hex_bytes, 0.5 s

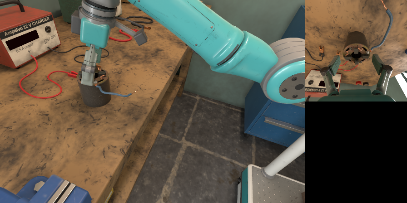R -132 251 362, -26 97 -1, 5 0 -100, 86. Camera 1221, 5 69 72, 100 -8 0

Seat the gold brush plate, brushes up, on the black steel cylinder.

7998014BD80080080000F
